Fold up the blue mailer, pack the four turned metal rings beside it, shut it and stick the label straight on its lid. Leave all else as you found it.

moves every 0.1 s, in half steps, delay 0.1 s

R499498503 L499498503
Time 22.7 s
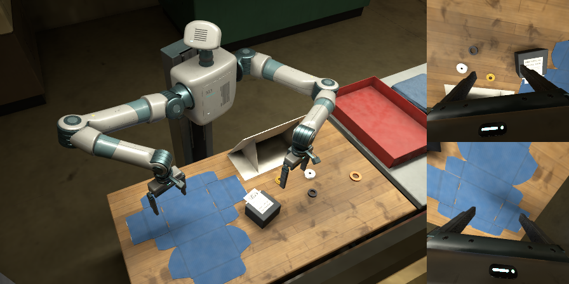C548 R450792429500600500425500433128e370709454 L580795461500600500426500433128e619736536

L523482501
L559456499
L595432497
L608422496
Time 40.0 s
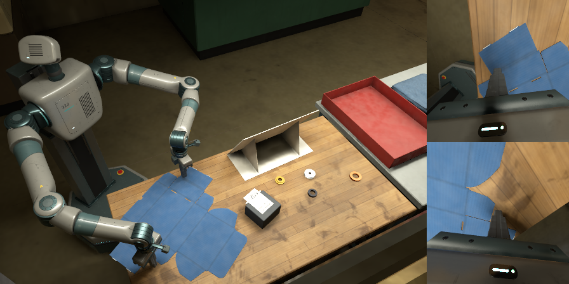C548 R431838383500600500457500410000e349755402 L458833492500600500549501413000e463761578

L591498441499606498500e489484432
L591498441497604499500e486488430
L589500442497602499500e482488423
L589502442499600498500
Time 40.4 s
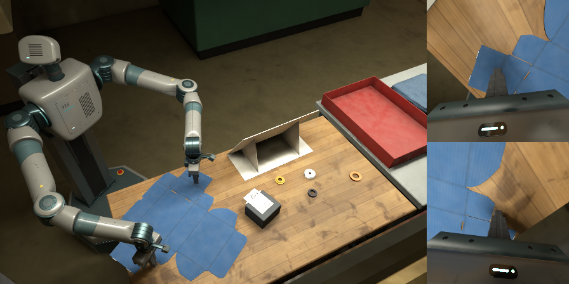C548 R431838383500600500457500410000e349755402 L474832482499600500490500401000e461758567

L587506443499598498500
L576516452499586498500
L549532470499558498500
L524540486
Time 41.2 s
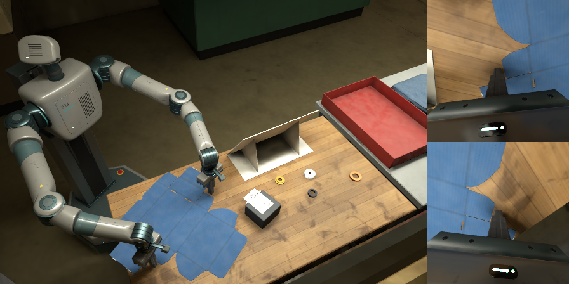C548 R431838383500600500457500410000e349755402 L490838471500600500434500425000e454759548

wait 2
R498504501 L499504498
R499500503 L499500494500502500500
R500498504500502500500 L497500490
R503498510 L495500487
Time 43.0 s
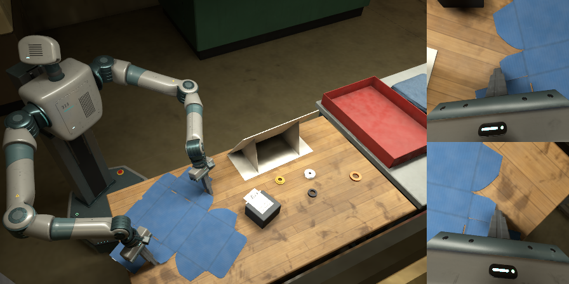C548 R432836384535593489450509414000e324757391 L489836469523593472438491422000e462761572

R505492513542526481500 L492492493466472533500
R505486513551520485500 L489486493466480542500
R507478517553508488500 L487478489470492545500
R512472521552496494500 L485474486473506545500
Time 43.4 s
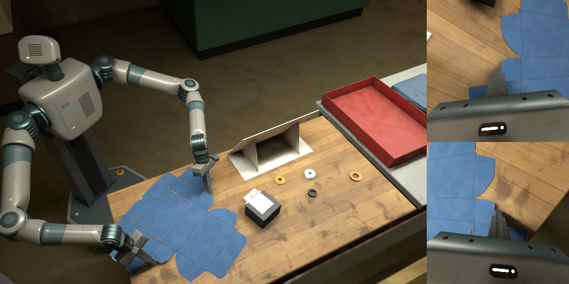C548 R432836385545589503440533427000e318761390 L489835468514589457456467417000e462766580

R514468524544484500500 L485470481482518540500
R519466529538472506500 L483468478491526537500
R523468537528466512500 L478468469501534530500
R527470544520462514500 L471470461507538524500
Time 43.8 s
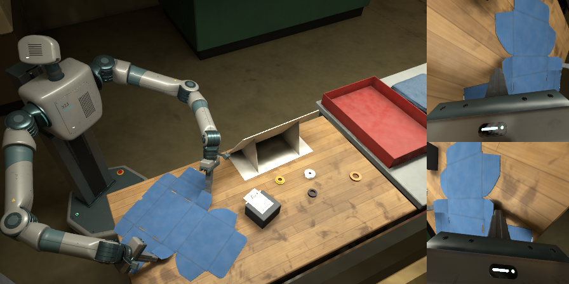C548 R434831388544585530444552435000e322763392 L487831466489585448461448424000e461769580

R530470552511468512500 L463472455507532517500
R533470557 L459472452
R534478559498492505500 L460478449505506502500
R536486563492498507500 L459486448509502495500e483478434
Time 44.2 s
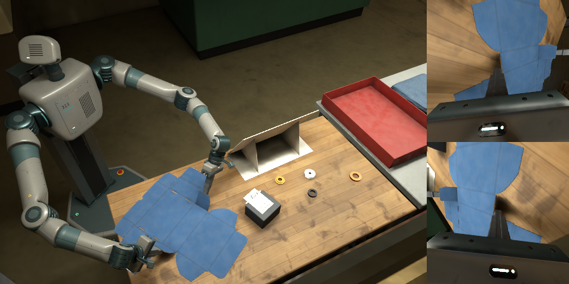C548 R439827395531584545453555431000e338762397 L482827458470584455454445430000e458766563

R535500561485500511500 L460502447515500489500e478476425
R534514556480500514500 L461514448520500486500e470476416
R533522550477500516500 L465524451521500484500e466480411
R530528549477500516500 L468530456522500483500
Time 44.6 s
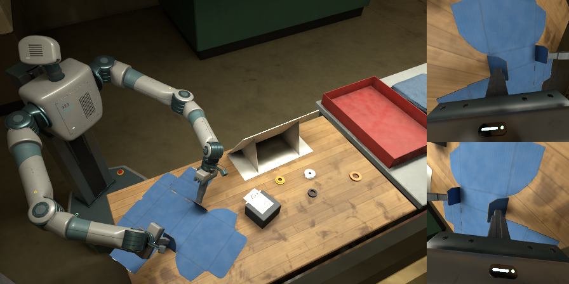C548 R445826404526588539451547427000e345759400 L475826449473588461451453427000e455763552

R526530542477500516500 L471530461522500483500
R522530538477500513500 L475530468522500485500
R517526530483500510500 L480524477516500488500
R510520522488500507500 L485518486511500491500
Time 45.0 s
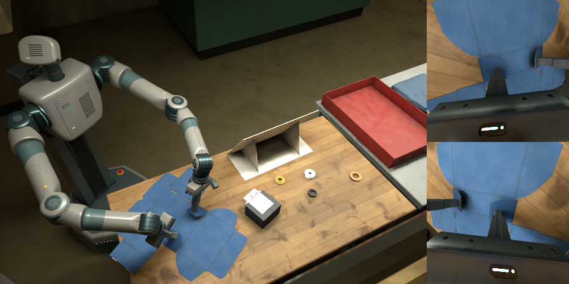C548 R450832412518595526447532421000e354758405 L470832442482595473447468422000e449760538

R505510513 L492510493
hold
R493488492505500497500 L505488513495500503500
R482470476513500490500e472496479 L516472528487500510500
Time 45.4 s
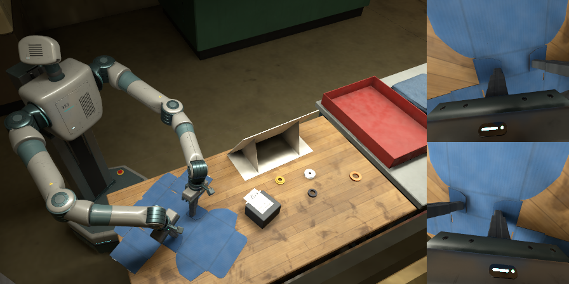C548 R452835414515597521446526420000e357758408 L469835439485597478446474420000e445760532

R465458462522500485500 L523458549478498515500
R452452460527500482500 L519452563473500518500
R432460481522500485500 L494458575478500515500
R413470508509500492500 L459470581491500508500
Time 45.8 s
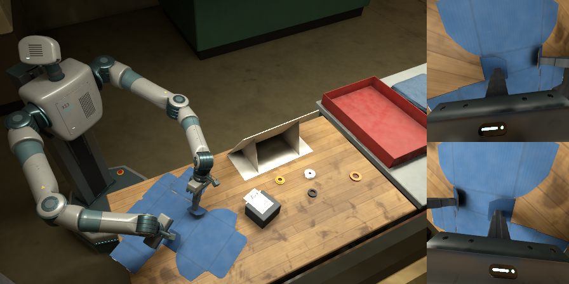C548 R447829409521593531448537423000e349757402 L472829445479593469448463423000e453761545

R390480521493496504500 L440480596507504496500e537496601
R374484514477492513500 L440484612521508484500e531472583
R366488503469490518500 L447488625528512477500e526460570
R364496499465488520500 L450496630531512478500e521458562
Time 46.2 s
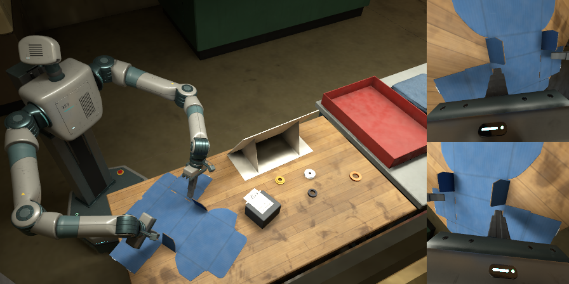C548 R431825410521593531450537422000e331755393 L465825460480593469447463424000e460760565

R363506502468488521500 L449506628531512478500e515470551
R366516507471490519500 L445516626529510481500e512480549
R367522509473490518500 L440522621527510482500
R369526512475490517500 L440526617525510483500
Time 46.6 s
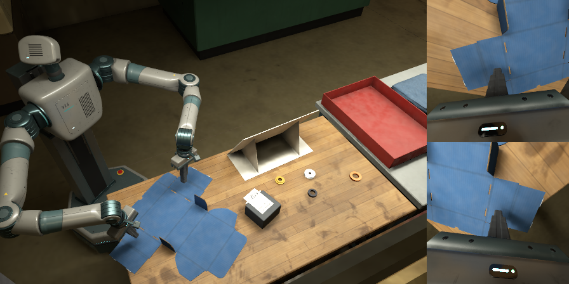C548 R408826410510599513452516414000e317750388 L456826482491599486438484423000e464755576

R394536512480492514500 L449536596521508488500
R425548510488494511500 L465550568516506491500
R460544507 L481546536
R483528503498498504500 L493530516
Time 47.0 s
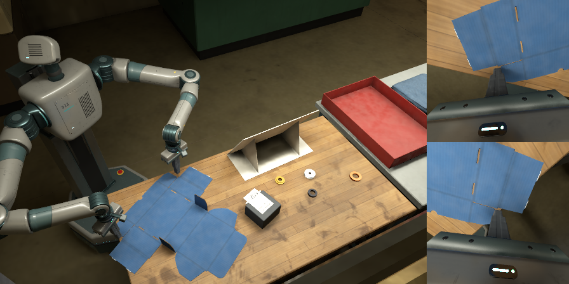C548 R389832412502600501456502410000e307750386 L447831498499600498434498425000e464755583

R497508502498500501500
hold
R499498503
hold
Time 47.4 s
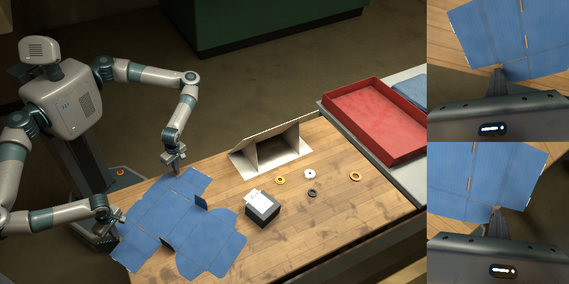C548 R387836412500600500456500410000e307751387 L446835500500600500433500426000e464757583

hold
hold
hold
R501498502
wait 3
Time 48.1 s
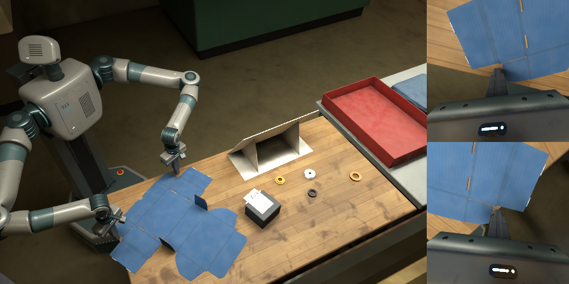C548 R387836412500600500456500410000e307752387 L446835500500600500433500426000e464757583

R498506505 L497508502
R498514508 L494516501
R500514512 L492516498502500499500
R504506511 L492510493
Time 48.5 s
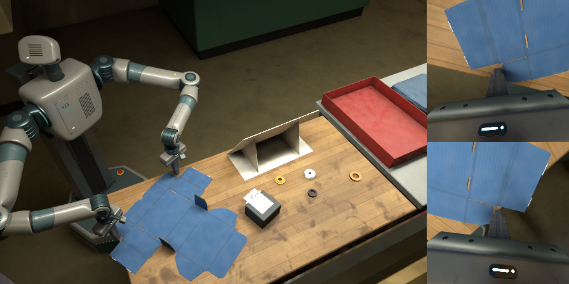C548 R387837413500600500456500410000e307752387 L446837500500600500433500426000e464758583

R506500510e517494502 L493502492
R506498510e515498503 L493500492499500498500
R505498509492500491500e495498498 L495498496491500489500
R505496509485500478500 L495496496483500478500
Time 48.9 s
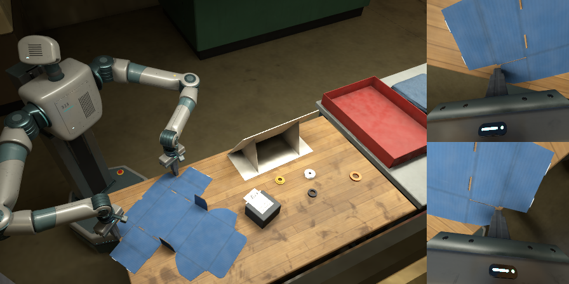C548 R388838414500600499456499410000e309752387 L445838499501600501433501425000e464758581

R505494509483500466500 L495494496475500473500
R505492509486500460500 L494494494468500472500e502508540
R505492509494502457500 L493492492464498477500e501514550
R504490511500506456500 L492492493461494483500e499520558
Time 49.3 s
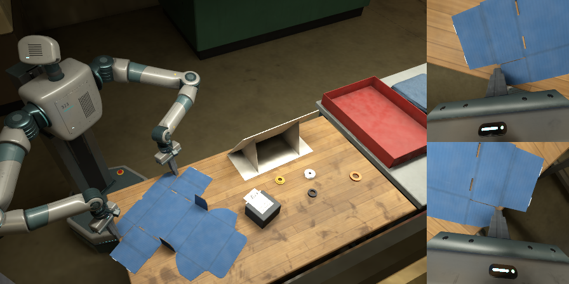C548 R388837414518598489455498411000e302753386 L445837499517598487434502425000e464759585

R503490514510514460500 L491492492460486495500
R503490514518524467500 L489492493462478506500
R505492513528528473500 L492492493463472516500
R505494513536530478500 L492494493464470525500
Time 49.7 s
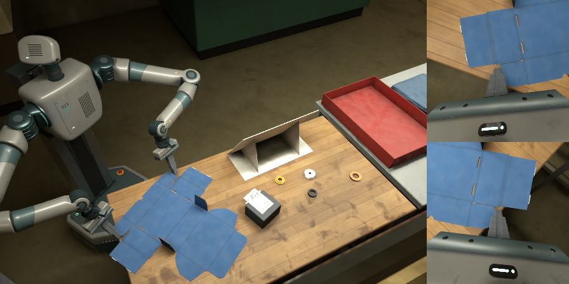C548 R388836414537592491447513416000e289755386 L445836498523592469442488419000e464763595

R505490513545524482500 L493490492465476536500
R506484515552516486500 L491484492466484542500
R508476518554502490500 L487476489470496545500
R512472521550492495500 L484472484475508544500
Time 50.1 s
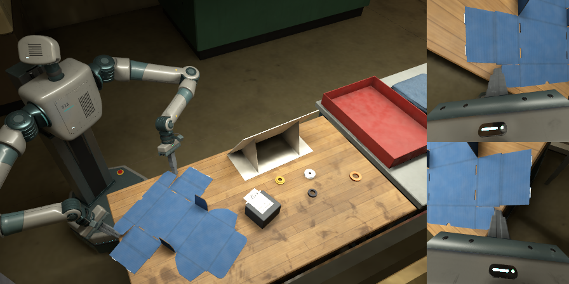C548 R388835415545589508439538430000e279755387 L444835498510589455458463417000e461767608

R516468523542480501500 L483468478484520541500
R521466529533472506500 L481466471493530536500
R525468536525464511500 L479468463501536527500e515474450
R527470544518462515500 L472472459506536522500
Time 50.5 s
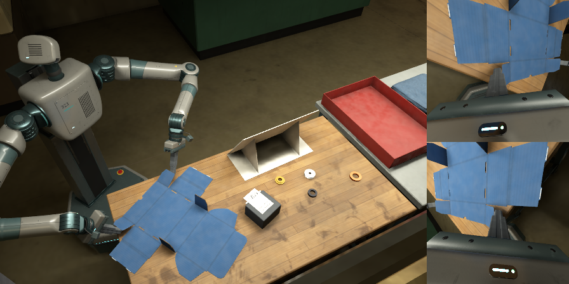C548 R391830419541584534446553435000e279754387 L442830494484585449460447425000e461765614

R531472551510472510500e582496495 L464472454505526513500
R533474555504486507500e570494497 L463474452504514507500
R534482556496496505500 L461480448506506499500
R536490560491500508500 L460492447510502494500
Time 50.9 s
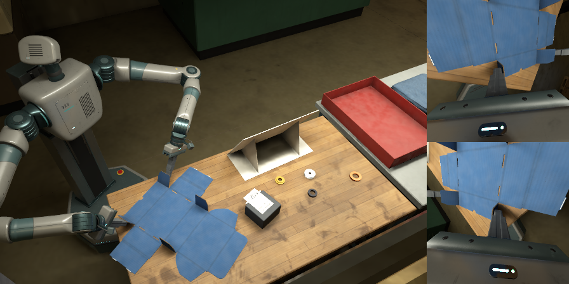C548 R396826427530584545453554430000e291754386 L436826486470584455453446430000e463763603

R535506558484500512500 L462506446515500489500
R535518554480500514500 L464518449520498486500
R533526550476500514500 L469526453522500483500
R528530546476500514500 L469530458522500483500
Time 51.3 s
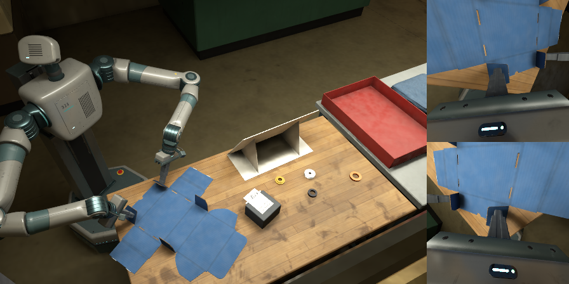C548 R402827436524590537450544426000e304753386 L430828477475590464450456425000e464761587

R524530542477500516500 L472532463522500483500
R521530537480500514500 L476530470520500486500e483488406
R516524528484500509500 L483524478515500489500
R510518517490500506500 L490516487509500492500
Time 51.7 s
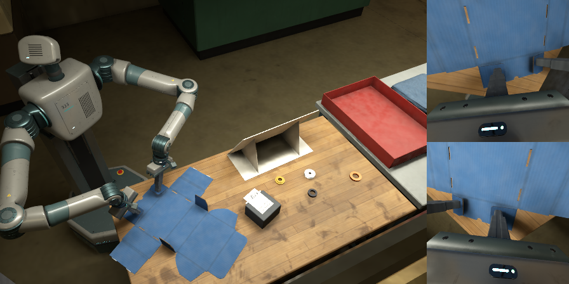C548 R407833442516596525446529421000e319753389 L426833471483596476447471421000e462759569

L494508494
R499500503 L498500501500500500500
R489484488507500496500 L509484516491500505500
R476466474516500488500 L519468533484500512500
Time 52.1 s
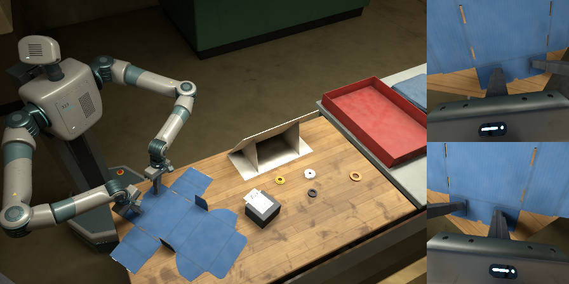C548 R408834444515597522446526420000e324753390 L425835469485597479446474420000e460758564

R449454471523500484500e388492474 L527454547477500516500
R425452481525500483500e369490476 L533454550475500517500
R400462506513500490500 L556462526
R391476527496500500500 L576476489493494508510
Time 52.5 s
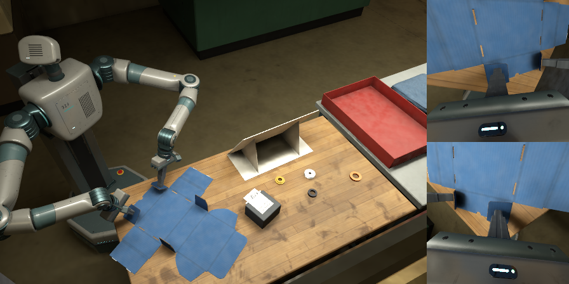C548 R399828439522592533449540424000e308752387 L430828476478592467449460424000e463759579

R408500529473502509500 L567484436506460519508
R437516515457504509500 L537488396515424535503e487502408
R468522500453506506500 L508492372521400545500e478504381
R486518492461506504500 L494498363523394549508e471506376
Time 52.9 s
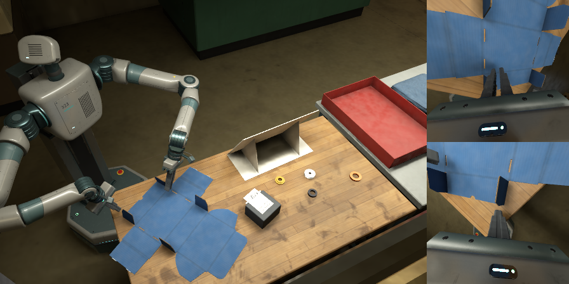C548 R384828443520596518447526420000e299750386 L439825465474590464476458413013e463759577

R496508493476504502500 L480506364523398549500
L471514364521404545506
R500500500496500500500 L464520364518410545500
L462522365518414543505
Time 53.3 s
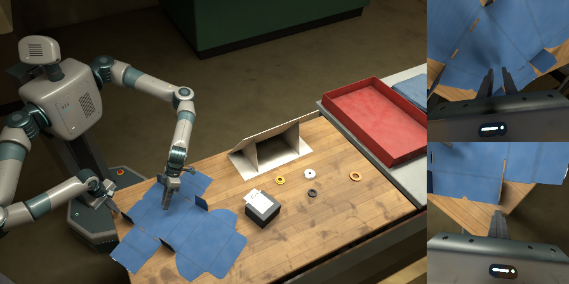C548 R383830442519598504445514418000e305749386 L437827442471587461539473412025e457761556

L463526374517420541500
R499498503 L466532388516430537500e431522394
L476540422510450526500
L484546456505470513500
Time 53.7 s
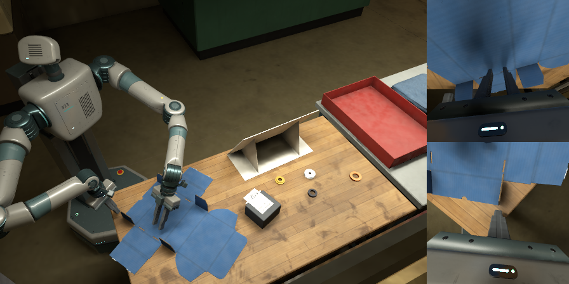C548 R383830441519598504445514418000e306749386 L431832421469585457578496437030e447765537

L493536483
hold
L497514499
L497514499500500500500
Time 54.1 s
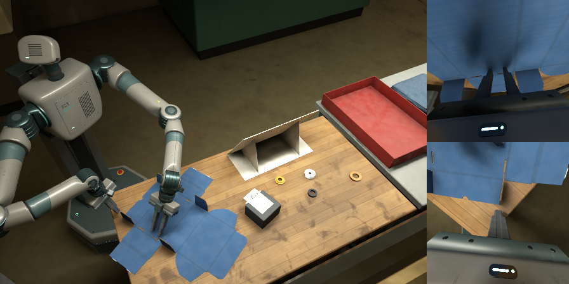C548 R383829442519598504445514418000e306749386 L430835417470584455583500444030e442768532

hold
hold
hold
R513494490
R526488481501500502500
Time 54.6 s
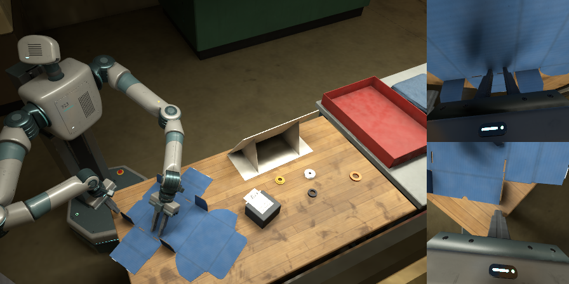C548 R383830442519598504445514418000e306750386 L430835417469584455583500444030e442768532

R535474476502500503500
R536462478503500505500
R538452478505500504500
R542452474506500503500
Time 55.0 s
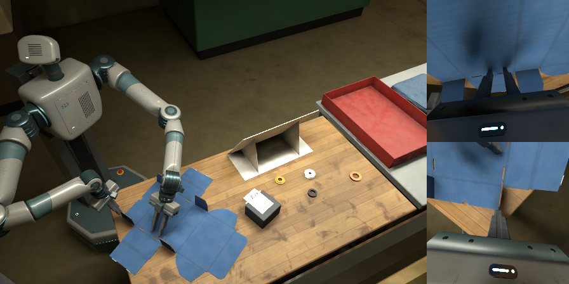C548 R388827438517598505445514418000e308747386 L430835417470584455583500445030e442768532

R551458469510500501500e520476503 L495514503
R556466466513498499500
R562476463517498497500
R563488462518498495500
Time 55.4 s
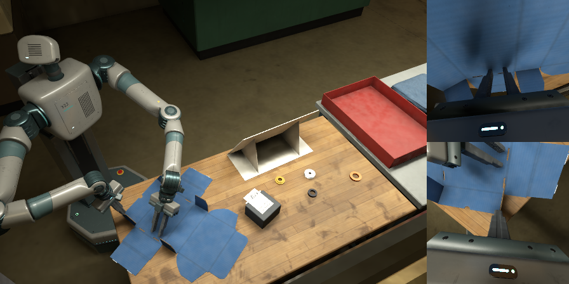C548 R394819434515598511445518419000e310743387 L430835417470584454583499445029e442768532

R559500462516498496500
R555512464514498497500
R548520468512500498500
R540526473509500500500 L496508509502502499503
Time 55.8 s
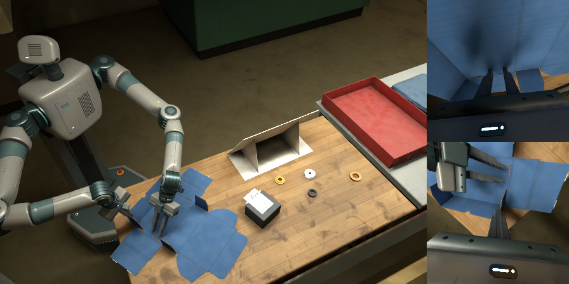C548 R405816428517596521446527420000e313744387 L430835417470584454583500445029e442768532

R525526483 L502482536500502500500
R509524492 L506452568
R500518500 L513420592498500501500
L512402599497500502504e566452600
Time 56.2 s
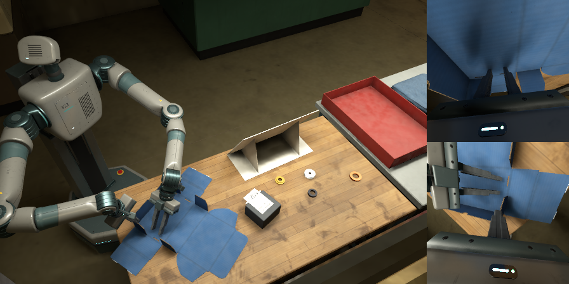C548 R411819423518595526447531421000e316747388 L431834421470584454583500444032e446767537

L503408599498502504500e557454596
L490418595498502504500
L455442590
L425466579
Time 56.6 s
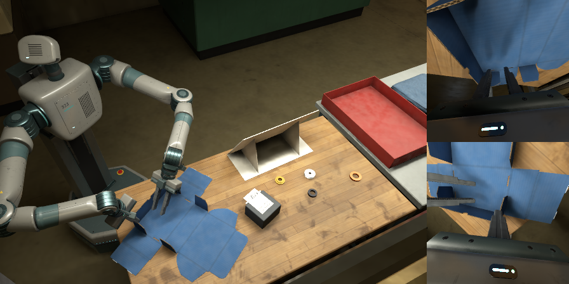C548 R410819424517595526447531421000e316747388 L432818437469582452583499445036e457759554

L413504549
L421538515
L435574479e479542463
L449588458e470550448
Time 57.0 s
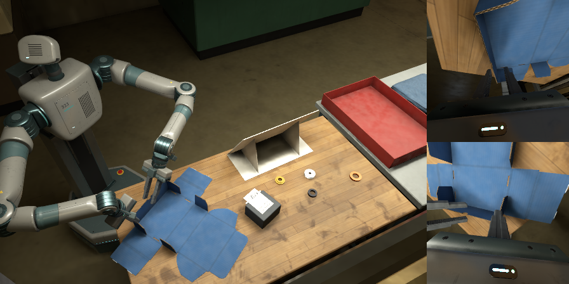C548 R410819424517595526447531421000e316747388 L420817446469582452583499445036e459759561

L466570464e475538457
L482536480500500500464
hold
hold
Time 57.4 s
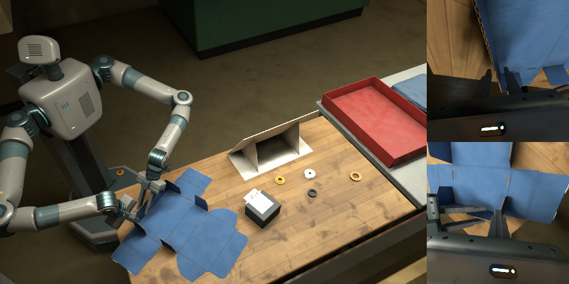C548 R411819424517595526447531421000e316746388 L413829440468582453583500444028e456765554

hold
R497506502
R502486499
R509466495501506502510
R523462487502534508508e521478504
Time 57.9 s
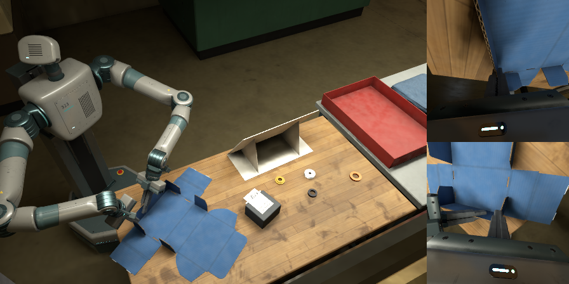C548 R410818424517595526447531421000e316746388 L413829440468582453583500445002e456765554

R534472479505568518500e532476507
R542488474508592523500e543478510
R545496470510604526509
R547496469510606526500 L499500503
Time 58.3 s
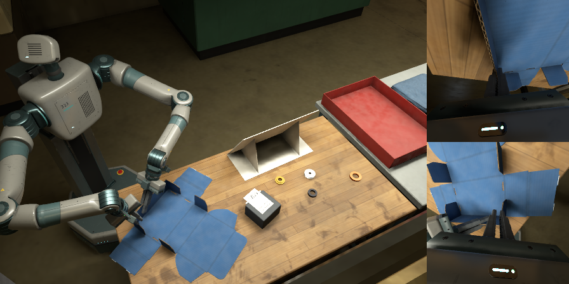C548 R415814420517596523423528443010e320742389 L413829440469582453583500444002e455764554

R544496468510606526510
R545496470510606526500
R542496469508604526515
R547496469505594525500
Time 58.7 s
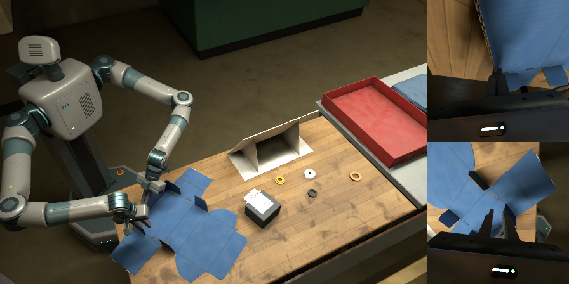C548 R423814414515597520401515501025e329740391 L413829440468582453583500444002e456765554

R550496467499582523531
R555498464491560521500
R561498461483538519536
R566498458476518518500
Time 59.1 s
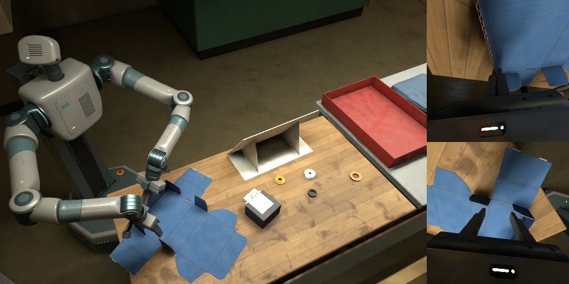C548 R432813408509598515413501549071e340739396 L413829440469582453583500444002e456765554

R564496459474508515500
R544496473481502511500
R523496487
R505498497494498501500
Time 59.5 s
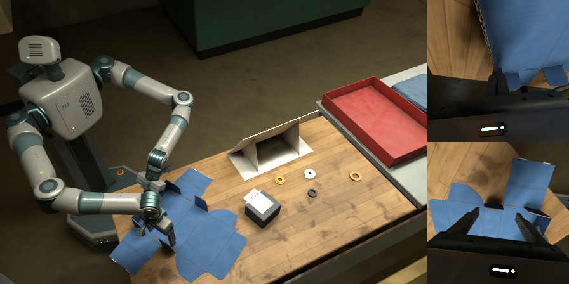C548 R442813401500600502418499557106e357737406 L413829440468582453583500444002e456765554

hold
R498498501
hold
R498514501
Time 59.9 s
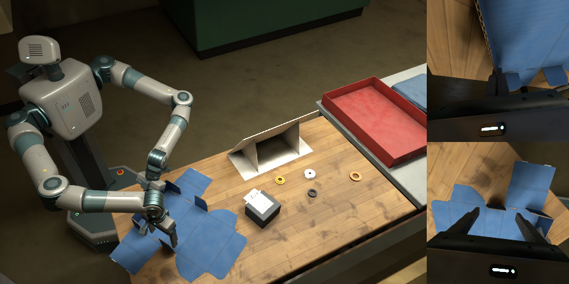C548 R443813401500600500417500556106e358737407 L413829440469582452583500444002e456765554

R499542498e509524508
R499570498e510540510
R497586499e516548512
R493574504
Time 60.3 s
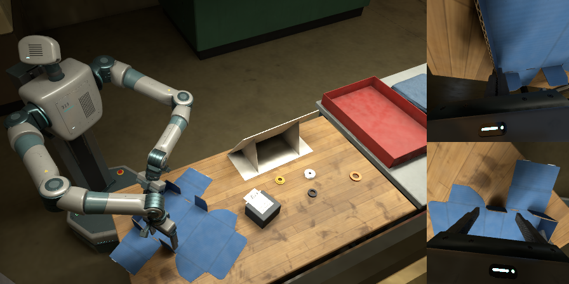C548 R443819400500600500417500556106e359739407 L413829440468582453583500444002e456765554

R485542511
R479502516499498498494
R476472518
R471456519500500500494
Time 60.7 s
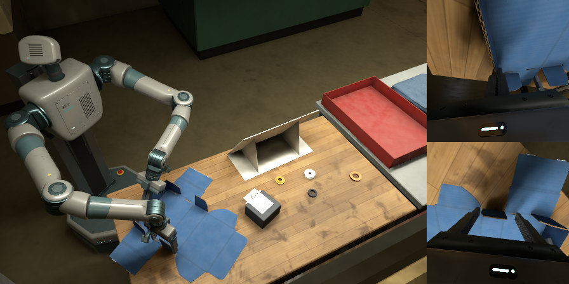C548 R442828401500600500417500556100e358743407 L413829440468582453583500444002e456765554

R467452523
R459458528501500502494
R454464533
R446474535502500503491
